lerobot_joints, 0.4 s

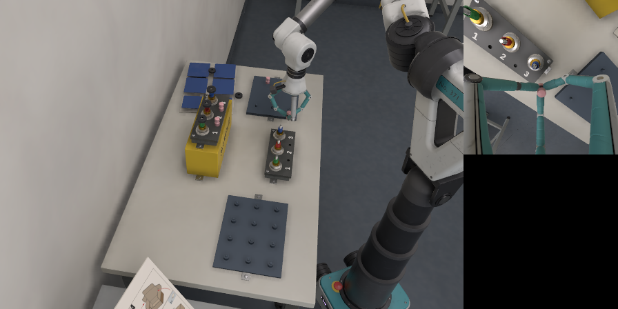R joints 63 116 -98 127 -102 57 -55, 173 -464 74, 0 0 -100, -35 -94 0, 10, tips 0 -10 167, 11 6 167, -11 6 167. Torso joints 478. Base. Camera 743 461 1063, -25 -63 -74, -94 35 2
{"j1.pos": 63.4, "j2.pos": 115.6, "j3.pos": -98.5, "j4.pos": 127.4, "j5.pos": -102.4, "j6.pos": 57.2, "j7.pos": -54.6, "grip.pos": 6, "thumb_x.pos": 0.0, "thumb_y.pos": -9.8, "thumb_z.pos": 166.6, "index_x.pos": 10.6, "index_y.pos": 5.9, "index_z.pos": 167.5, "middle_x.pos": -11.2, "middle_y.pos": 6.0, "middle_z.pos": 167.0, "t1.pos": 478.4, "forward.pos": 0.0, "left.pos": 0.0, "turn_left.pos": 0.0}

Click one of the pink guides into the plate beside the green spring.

{"j1.pos": 64.2, "j2.pos": 98.3, "j3.pos": -95.1, "j4.pos": 134.4, "j5.pos": -110.1, "j6.pos": 65.8, "j7.pos": -45.5, "grip.pos": 0, "thumb_x.pos": 0.0, "thumb_y.pos": -8.3, "thumb_z.pos": 165.8, "index_x.pos": 6.6, "index_y.pos": 4.9, "index_z.pos": 164.5, "middle_x.pos": -7.2, "middle_y.pos": 5.0, "middle_z.pos": 165.0, "t1.pos": 478.2, "forward.pos": 0.0, "left.pos": 0.0, "turn_left.pos": 0.0}
